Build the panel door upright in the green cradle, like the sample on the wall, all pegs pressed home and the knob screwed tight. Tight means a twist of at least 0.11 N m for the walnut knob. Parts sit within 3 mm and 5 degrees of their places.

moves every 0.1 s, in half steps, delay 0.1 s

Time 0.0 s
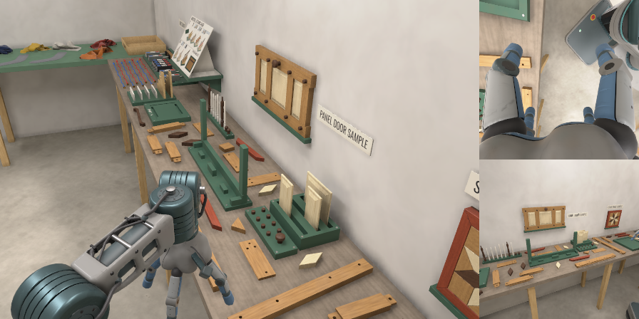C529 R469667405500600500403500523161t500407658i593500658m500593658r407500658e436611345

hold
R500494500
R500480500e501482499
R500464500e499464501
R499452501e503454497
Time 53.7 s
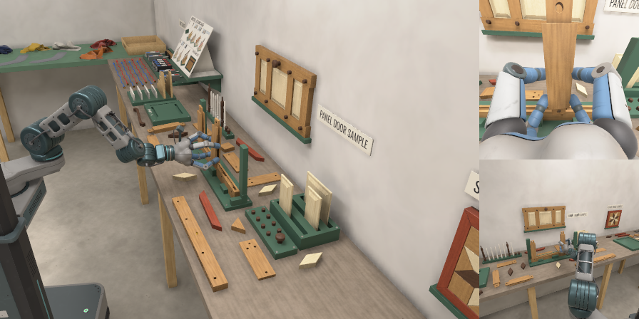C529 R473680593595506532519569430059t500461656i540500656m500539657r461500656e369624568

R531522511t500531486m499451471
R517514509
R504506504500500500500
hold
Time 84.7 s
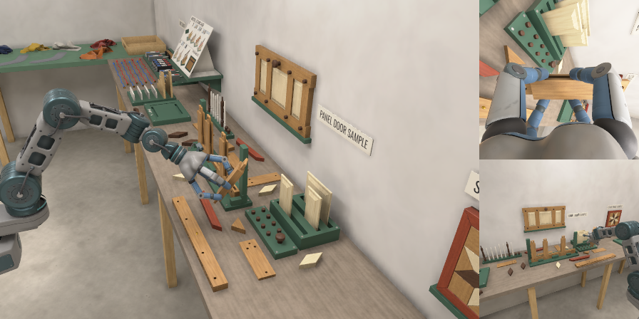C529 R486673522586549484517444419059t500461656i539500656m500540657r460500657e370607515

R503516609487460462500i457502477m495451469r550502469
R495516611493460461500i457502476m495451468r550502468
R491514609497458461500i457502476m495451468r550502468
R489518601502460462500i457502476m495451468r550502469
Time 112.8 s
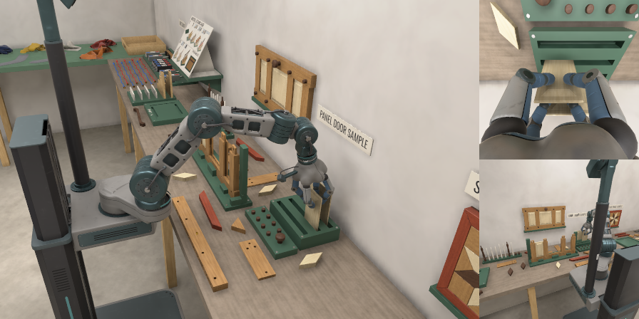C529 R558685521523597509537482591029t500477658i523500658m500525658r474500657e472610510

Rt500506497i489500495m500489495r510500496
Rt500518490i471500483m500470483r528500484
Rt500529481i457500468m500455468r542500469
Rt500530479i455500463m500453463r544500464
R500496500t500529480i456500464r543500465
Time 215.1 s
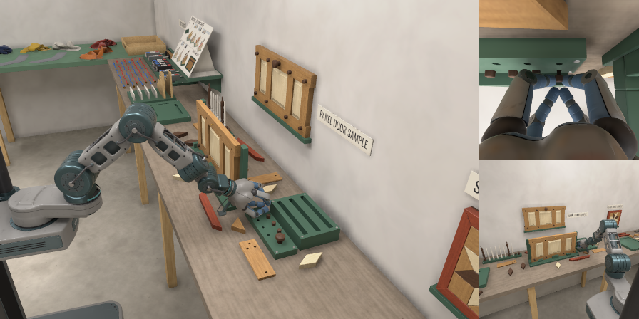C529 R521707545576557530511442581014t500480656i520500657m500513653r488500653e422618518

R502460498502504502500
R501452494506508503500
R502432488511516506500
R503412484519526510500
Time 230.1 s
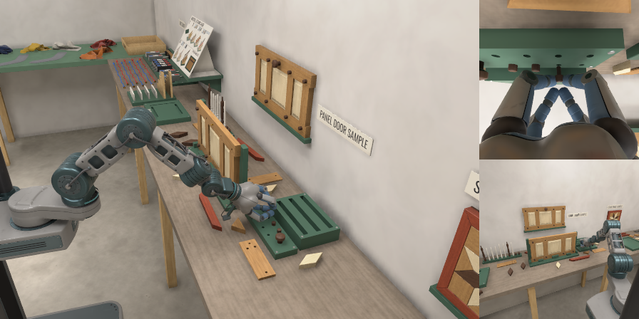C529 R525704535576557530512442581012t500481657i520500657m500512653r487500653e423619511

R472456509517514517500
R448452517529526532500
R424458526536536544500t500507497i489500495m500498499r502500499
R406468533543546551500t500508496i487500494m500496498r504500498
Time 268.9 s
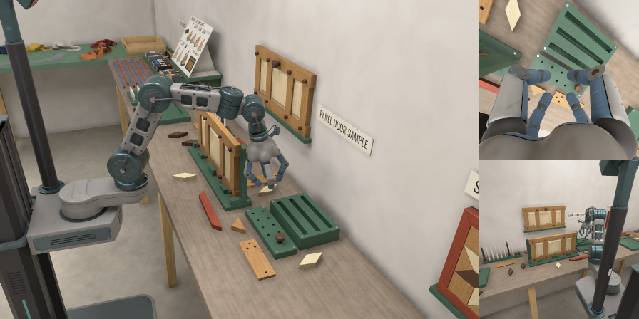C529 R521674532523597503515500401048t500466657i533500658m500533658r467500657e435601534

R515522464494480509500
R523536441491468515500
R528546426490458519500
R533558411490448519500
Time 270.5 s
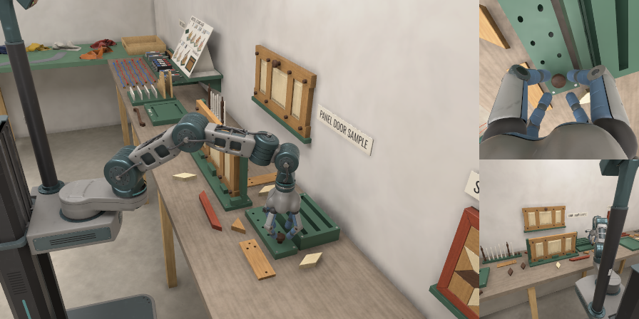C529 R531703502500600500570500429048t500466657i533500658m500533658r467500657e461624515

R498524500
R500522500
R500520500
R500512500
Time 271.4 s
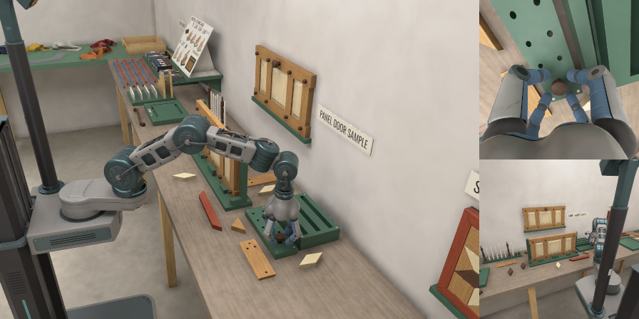C529 R531709502500600500570500429047t500467657i532500658m500533658r467500657e462626515

Rt500504500i494500500m500495500r505500500
Rt500504500i494500500m500495500r505500500
Rt500504500i494500500m500495500
Rt500504500i494500500m500495500r505500500
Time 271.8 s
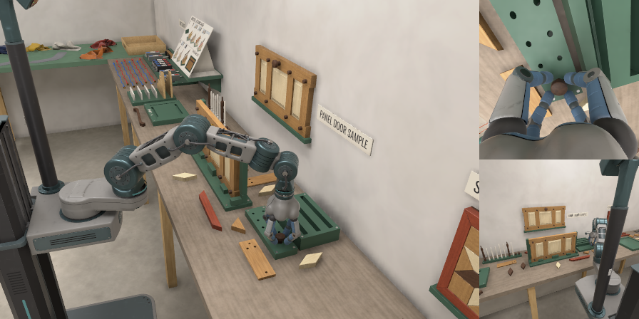C529 R531709502500600500570500429035t500472657i525500658m500526658r473500657e462626515

Rt500504500i499500500m500495500r502500500
Rt500504500m500499500r500500499
Rt500503499i493500497m500494498r506500498
Rt500509495i480500491m500483491r518500492
Rt500516491i471500484m500472484r528500486
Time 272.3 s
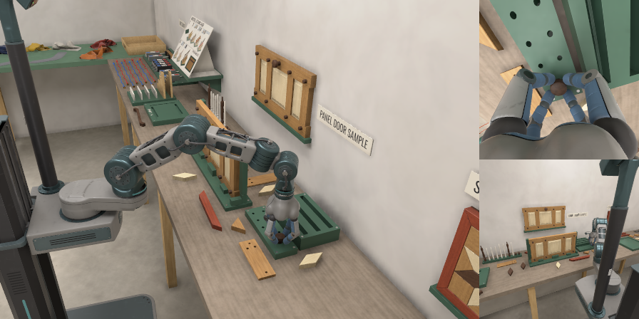C529 R531709502500600500570500429028t500476658i523500658m500524658r475500657e462626515

Rt500518490i469500481m500469482r530500483
Rm500470482
R500498500i470500482
R500484500
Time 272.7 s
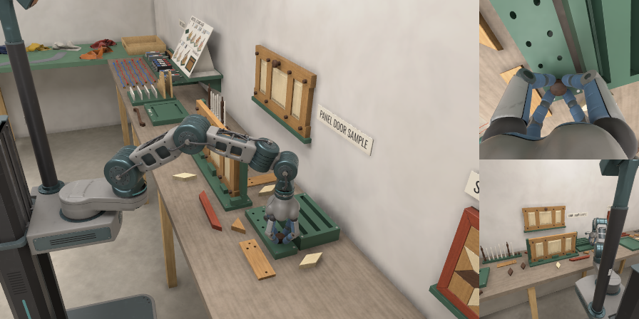C529 R531709502500600500570500429025t500478656i520500657m500522657r477500657e462626515

R500466500
R501452504498496498500
R506446511497486493500
R517442528492464486500
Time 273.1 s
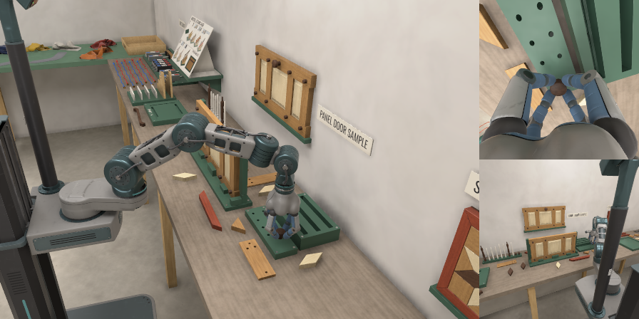C529 R531703502501600500571499430025t500478656i520500657m500522657r477500657e461623516

R526444546486442479500
R533456561481426474500
R536470568475418473500
R534480568471416472500
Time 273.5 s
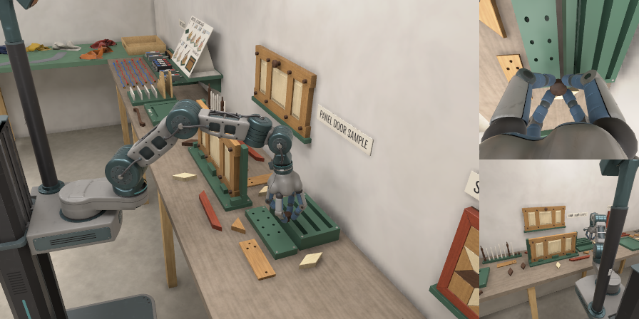C529 R537692511517598494591482463025t500478656i520500657m500522657r477500657e455615523

R532486569466416473500
R527488570462418473500
R525490572461422472500
R520490567462430474500
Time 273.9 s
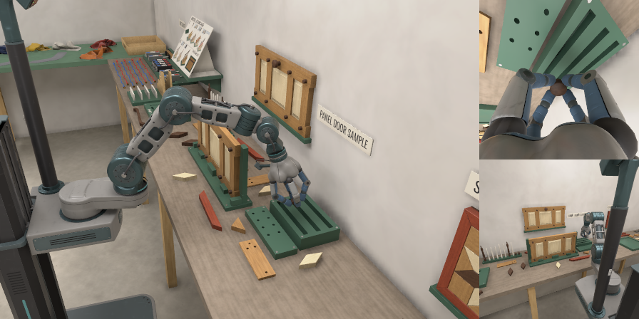C529 R544688526542590489588463528025t500478656i520500657m500522657r477500657e448609532

R515490558464438477500
R510492543471454482500
R505496529480468486500
R503498515491484492500
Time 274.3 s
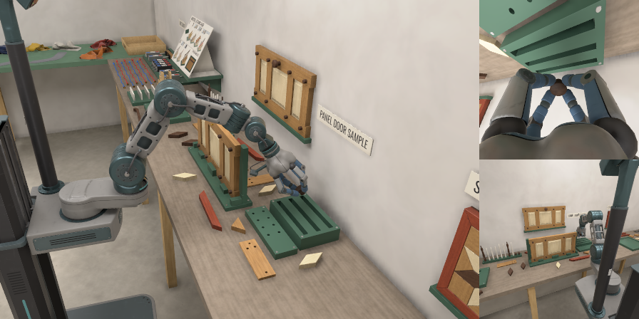C529 R549686538561579491558464573025t500478656i520500657m500522657r477500657e443606537

hold
R500500500500500500500
hold
hold
B494500500
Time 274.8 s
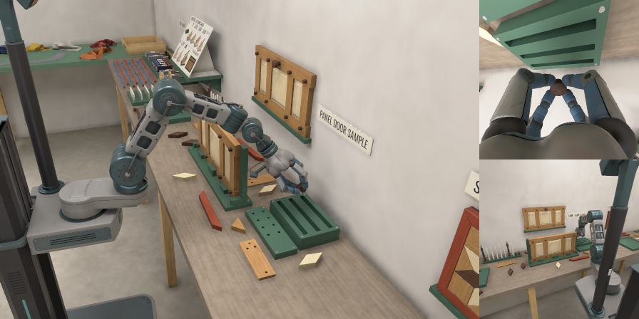C529 R549685540564576492551465578025t500478656i520500657m500522657r477500657e442605537

B483500500
B471500500
B460500499
Rt500516492i470501482r530501483 B451500499
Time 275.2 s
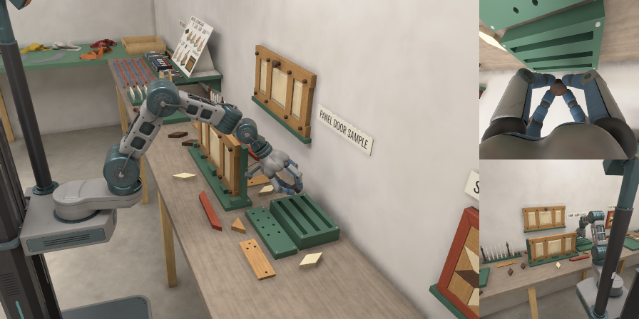C529 R542686539564576492551465578025t500478656i520500657m500522657r477500657e436605536

B444500499
B440500499
B438500499
B438500500
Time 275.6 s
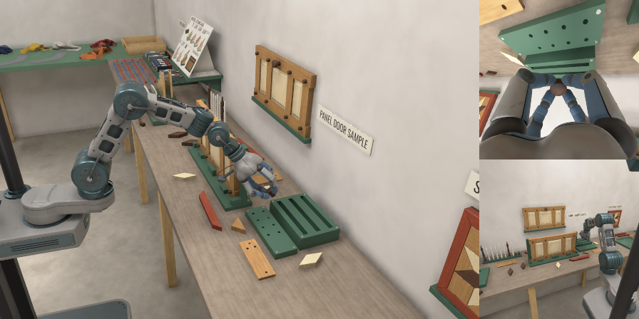C529 R519685532564576492551465578025t500478656i520500657m500522657r477500657e412605529

B440500500
B445500500
R502500500 B452500500
Ri470501482r530501482 B461500500
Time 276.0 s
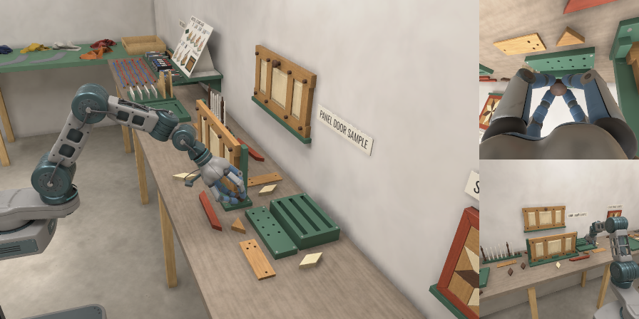C529 R493685524564576492551465578025t500478656i520500657m500522657r477500657e387605521

Ri470501482r530501482 B472500500
Ri470501482r530501482 B484500500
Ri470501482m499470482r530501483
Ri470501482m499470482r530501483
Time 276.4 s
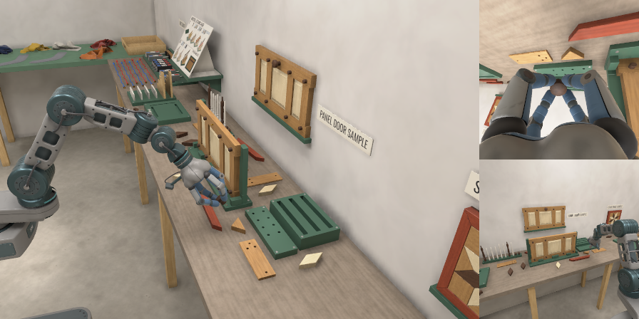C529 R480685520564576492551465578025t500478656i520500657m500522657r477500657e374605517

Ri470501482m499470481r530501483
Ri470501482m499470481r530501483
Ri470501482m499470481r530501483
Ri470501482m499470482r530501483
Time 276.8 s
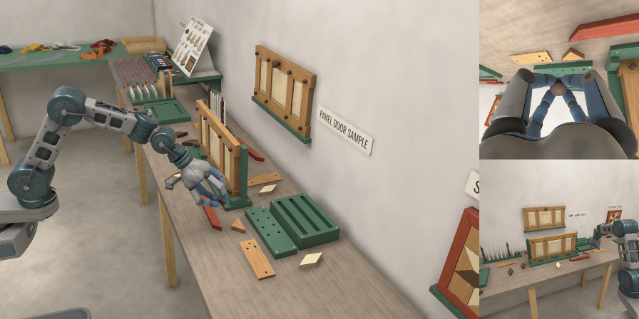C529 R481685520564576492551465578025t500478656i520500657m500522657r477500657e374605517

Ri470501482m499470482r530501483
Ri470502482m499470482r530502483
Ri470502482m499470482r530502483
Ri470502482m499470482r530502483
Ri470502482m499470481r530502483
R497498514494494497500i470502482m499470481r530502483
R492496531485488495500i470502482m499470481r530502483
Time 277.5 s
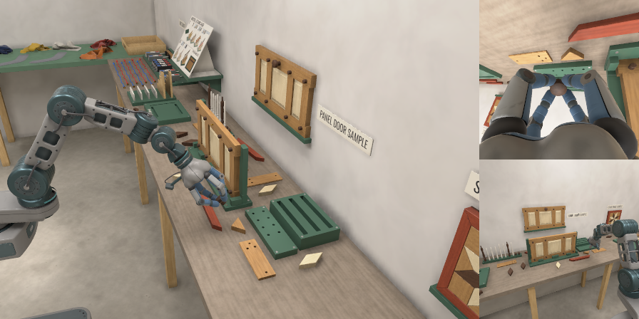C529 R481685520564576492551465578025t500478656i520500657m500522657r477500657e374605517

R485492556473478491500i470502483m499470482r530502483
R481488578464468487500i470502483m499470482r530502483
R472484594452460483500i470502482m499470481r530502483
R465480607443454477500i470502482m499470481r530502483
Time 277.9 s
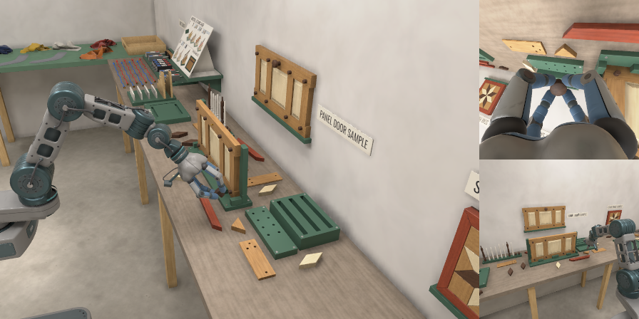C529 R478684531571570490536477591025t500478656i520500658m500522657r477500657e371604524

R460478614436450473500i470502482m499470481r530502483
R456478614434448473500i470502482m499470482r530502483
R455476609434450471500i470502482m499470482r530502483
R451472607433450469500i470502482m499470482r530502483
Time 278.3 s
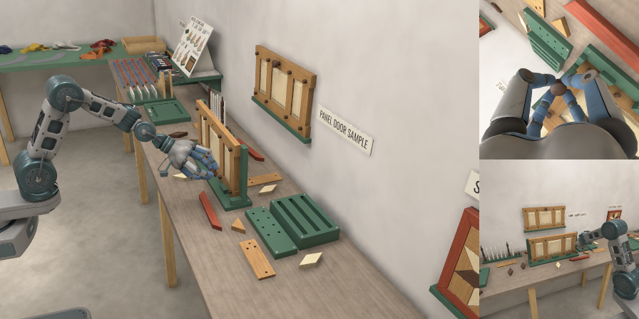C529 R470679555586551491499519598025t500478656i520500658m500522657r477500657e363603538

R447472606431450466500i470502482m499470481r530502483
R446472602433452465500i470502482m499470482r530502483
R446470600434454463500i470502482m499470482r530502483
R445470597434454461500i470502482m499470482r530502483
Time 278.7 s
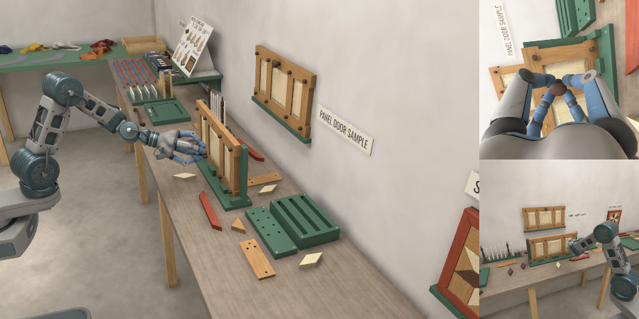C529 R459672578596527506477567571025t500478656i520500658m500522657r477500657e358605550

R452472593439456458500i470502482m499470482r530502483
R463474587443460457500i470502482m499470482r530502483
R490480571456472465500t500515493i470502482m499470482r530502483
R520486553474484479500i470502482m499470481r530502483
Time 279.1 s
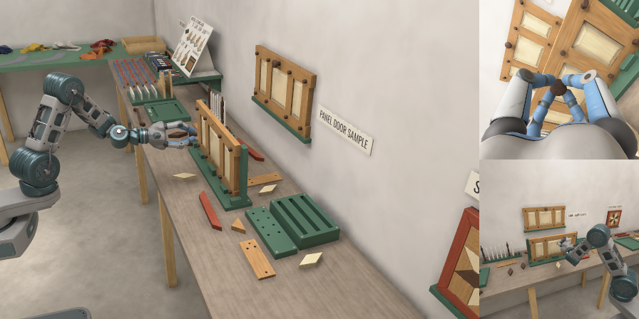C529 R449665599595506530486596525025t500478656i520500658m500522657r477500657e355608559

R538492534488492490500i470502482m499470481r530502483
R541498520i470502482m499470482r530502483
R531500508i470502482m499470482r530502483
Ri470502482m499470482r530502483
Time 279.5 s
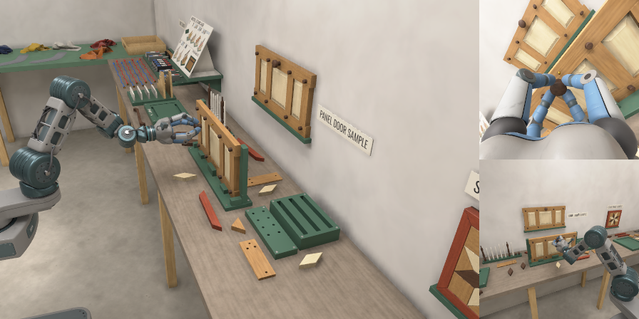C529 R454662609593500537496599511025t500478656i520500658m500521657r477500657e359611560

Ri470502482m499470482r530502483
R500500498502498500500i470502482m499470481r530502483
Ri470502482m499470482r530502483
Ri470502482m499470482r530502483
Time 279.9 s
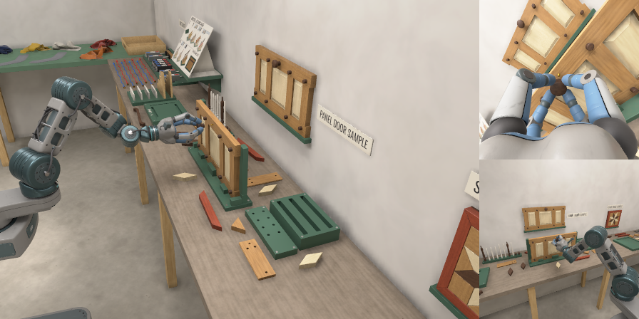C529 R456662609593500538495599511025t500478656i520500658m500521657r477500657e360612559

Ri470502482m499470482r530502483
R504500501494500497500i470502482m499470482r530502483
R508500502487502495500i470502482m499470482r530502483
R510500502483502495500i470502482m499470482r530502483
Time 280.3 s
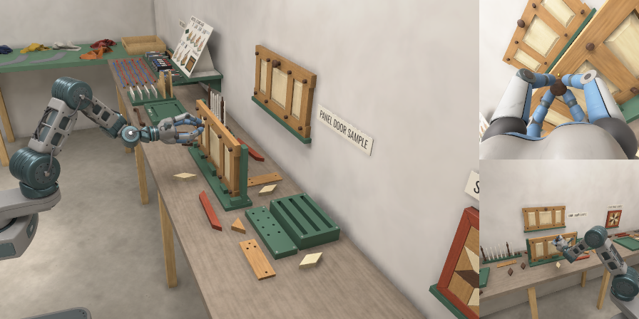C529 R456662609593500538496599510025t500478656i520500658m500521657r477500657e360612559

R509500504483500493500i470502482m499470482r530502483
R509500504483500493500i470502482m499470481r530502483
R509500504481500492500i470502482m499470481r530502483
R508500502481500492500i470502482m499470482r530502483
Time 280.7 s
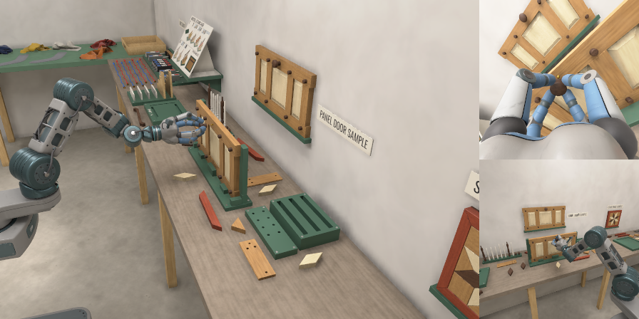C529 R458663610593500537501600497025t500478656i520500658m500521657r477500657e362613559

R510500502481500494500i470502482m499470482r530502483
R509498504481500494500i470502482m499470481r530502483
R509498504483500493500i470502482m499470481r530502483
R510500502483500493500i470502482m499470481r530502483
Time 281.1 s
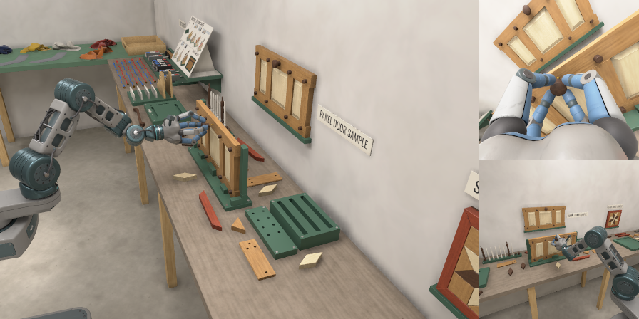C529 R460662610593501537506598483025t500478656i520500658m500521657r477500657e362613559

R510500502483500493500i470502482m499470481r530502483
R510500502489500496500i470502482m499470481r530502483
R509500504i470502482m499470481r530502483
R509498504i470502482m498470481r530502483
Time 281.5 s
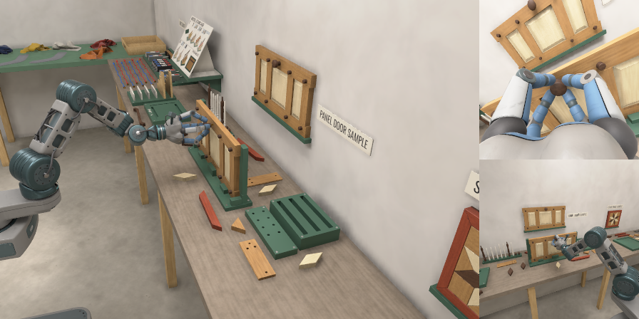C529 R462662611593500537511595472025t500478656i520500658m500521657r477500657e364614559

R509500504i470502482m498470481r530502483
R506500501i470502482m498470481r530502483
Ri470502482m498470482r530502483
Ri470502482m498470482r530502483
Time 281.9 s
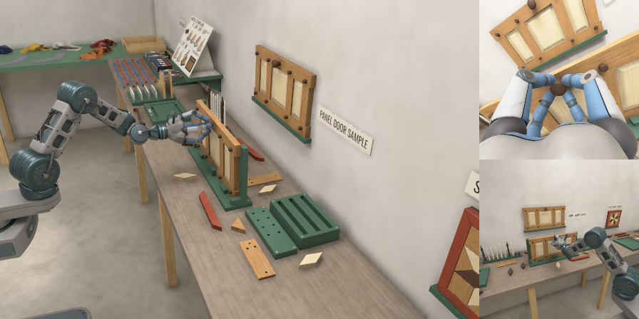C529 R464662612593501537511595472025t500478656i520500658m500521657r477500657e364614558

Ri470503482m498470482r530502483
Ri470503482m498470482r530503483
R504500501521500508500i470503482m498470482r530503483
R502502500551500520500i470503482m498470482r530503483
R502502500578500531500i470503482m498470482r530503483
R502502500592500538500i470503482m498470482r530503483
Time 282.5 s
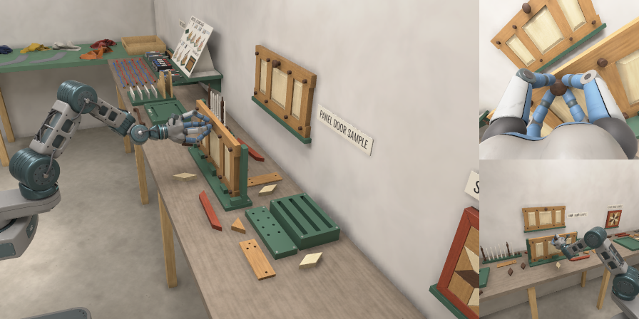C529 R464662612593500537504599488025t500478656i520500658m500521657r477500657e364614558

R502502500600500540500i470503482m498470482r530503483
R502502500604500540500i470503482m498470482r530503483
R502500500604500542500i470503482m498470482r530503483
R502500500604500542500i470503482m498470482r530503483
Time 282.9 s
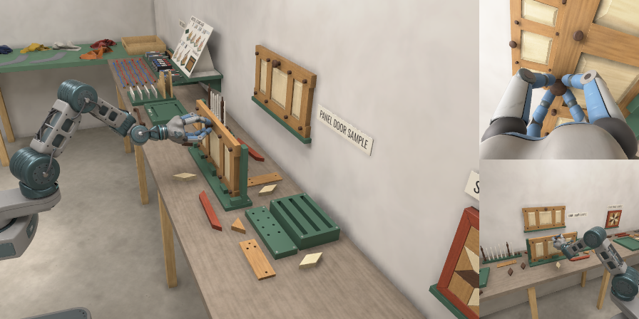C529 R464663612593500538477580556025t500478656i520500658m500521657r477500657e364614559

R502500500604500542500i470503482m498470482r530503483
R502500500604500542500i470503482m498470482r530503483
R502500500604500542500i470503482m498470482r530503483
R502500500604500540500i470503482m498470482r530503483
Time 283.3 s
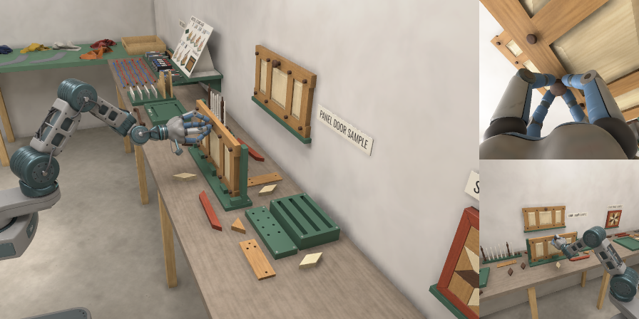C529 R464663612592500538462510592025t500478656i520500658m500521657r477500657e364613560

R502500500604500540500i470503482m498470482r530503483
R502498500604500542500i470503482m498470482r530503483
R504498501604500542500i470503482m498470482r530503483
R504498501604500542500i470503482m498470482r530503483
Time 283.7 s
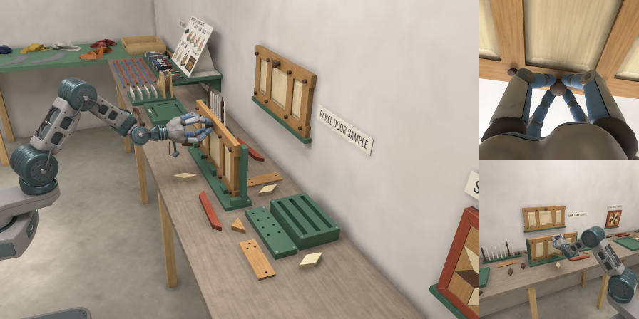C529 R464662612593499538471433569025t500478656i520500658m500521657r477500657e363613562

R504498501604500542500i470503482m498470482r530503483
R504500499604500542500i470503482m498470482r530503483
R504500499604500540500i470503482m498470482r530503483
R504500499604500540500i470503482m498470482r530503483
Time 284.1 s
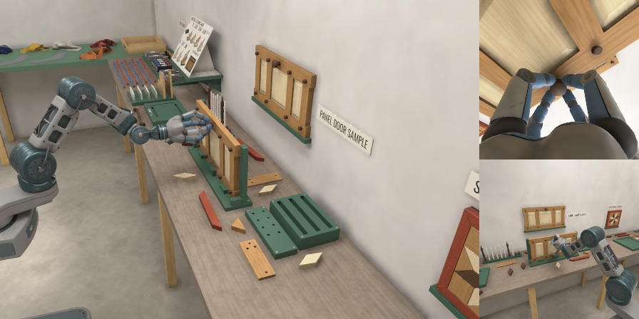C529 R464662612593499537499400501025t500478656i520500658m500521657r477500657e362613563

R504500499604500542500i470503482m498470482r530503483
R504500499604500542500i470503482m498470481r530503483
R504500499604500542500i470503482m498470481r530503483
R504500499604500542500i470503482m498470482r530503483
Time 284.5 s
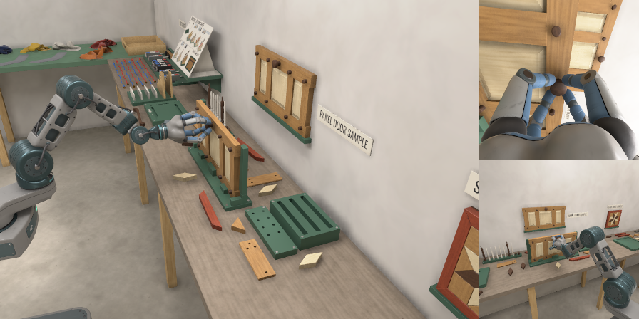C529 R464662612593499537526431432025t500478656i520500658m500521657r477500657e360612565

R504500499604500540500i470503482m498470482r530503483
R504502499604500540500i470503482m498470482r530503483
R504502499604500542500i470503482m498470482r530503483
R504502499602500542500i470503482m498470482r530503483
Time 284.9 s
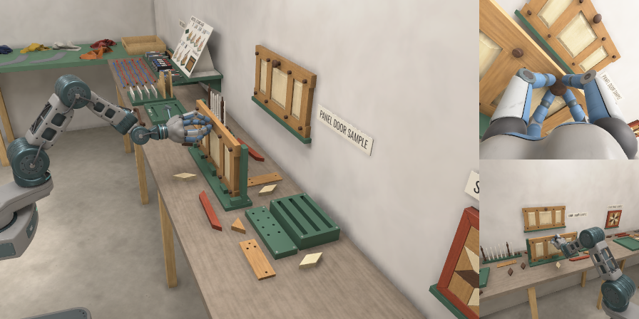C529 R464662612593500536536506407025t500478656i520500658m500521657r477500657e358612565

R504502499594500538500i470503482m498470482r530503483
R502502498581500532500i470503482m498470481r530503483
R502502500555500521500i470503482m498470481r530503483
Ri470503482m498470482r530503483
